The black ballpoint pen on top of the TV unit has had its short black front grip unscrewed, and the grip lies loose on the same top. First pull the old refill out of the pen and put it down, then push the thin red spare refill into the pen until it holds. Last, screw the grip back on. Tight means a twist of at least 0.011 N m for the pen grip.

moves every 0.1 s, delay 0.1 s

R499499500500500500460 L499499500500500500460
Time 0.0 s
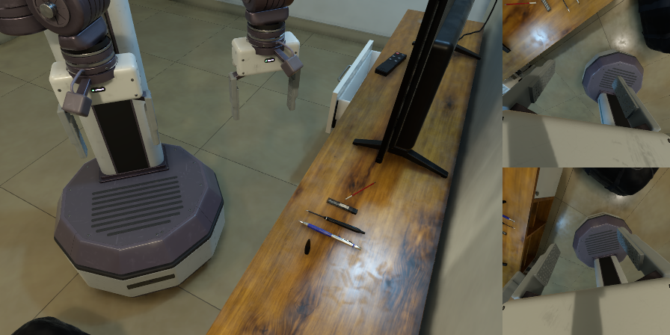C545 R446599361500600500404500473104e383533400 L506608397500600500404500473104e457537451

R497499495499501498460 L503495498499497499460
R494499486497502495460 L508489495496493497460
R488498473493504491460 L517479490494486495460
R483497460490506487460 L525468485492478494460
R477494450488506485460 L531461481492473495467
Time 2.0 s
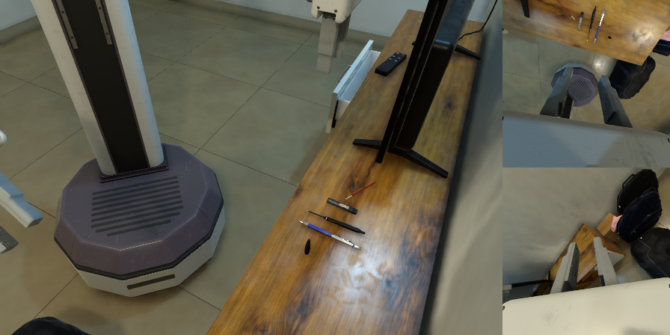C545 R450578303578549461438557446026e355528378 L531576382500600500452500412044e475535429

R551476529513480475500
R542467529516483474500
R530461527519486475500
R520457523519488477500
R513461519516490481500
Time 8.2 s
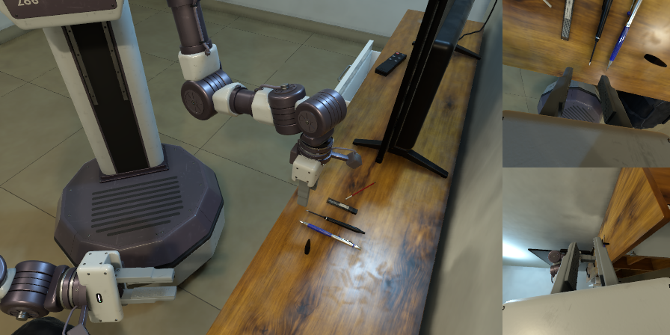C545 R472635320600500503501594466026e372599361 L531657382500600500452500412044e475617429

hold
hold
L502503499500500500469
L504507497
L508513493
L511519491
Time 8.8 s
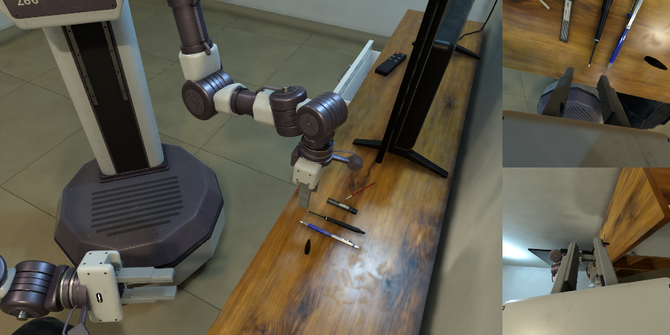C545 R472635320600500503501594466026e372599361 L532659382500600501452500412038e476617429

L510521492
L506519495
L503513498
L501507500
hold
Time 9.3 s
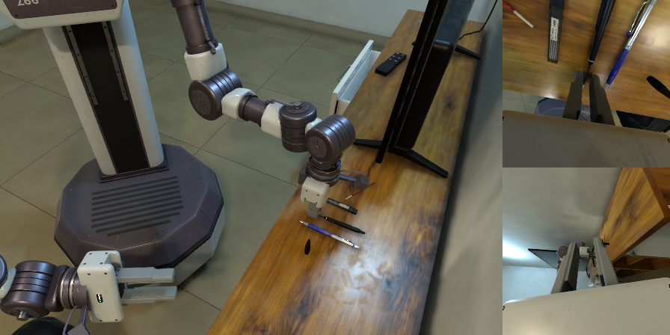C545 R472635320600500503501594466026e372599361 L536669378500600501452500412013e479616427

hold
hold
R499499501 L499501500
L499503500
L499504500
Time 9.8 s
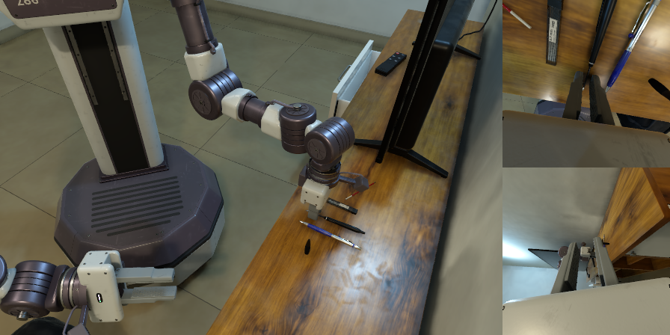C545 R472635320600500503501594466026e372599361 L536670378500600500452500412013e479616428

L500503501
L500499501
hold
hold
hold
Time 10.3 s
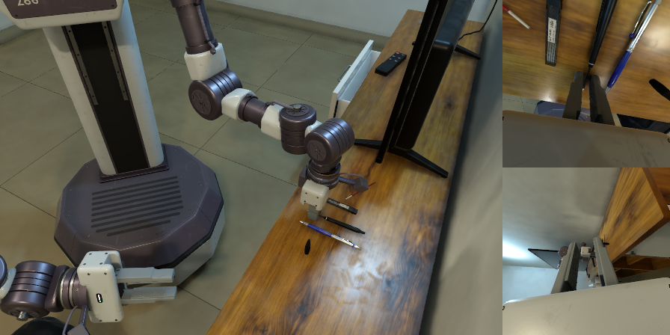C545 R472635320600500503501594466026e372599360 L536671378500600500452500412013e479616428

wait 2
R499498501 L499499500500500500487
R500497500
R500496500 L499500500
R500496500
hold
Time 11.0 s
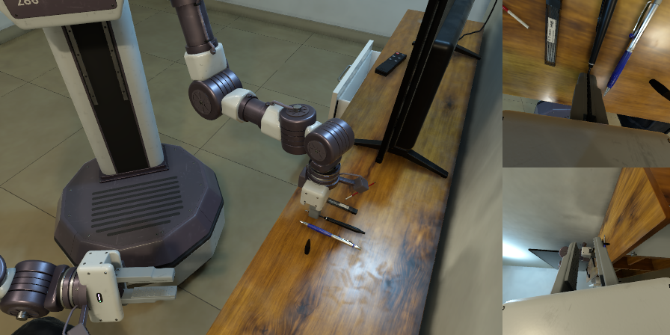C545 R472635319600500503501594466026e372599361 L536671378500600500452500412002e479616428

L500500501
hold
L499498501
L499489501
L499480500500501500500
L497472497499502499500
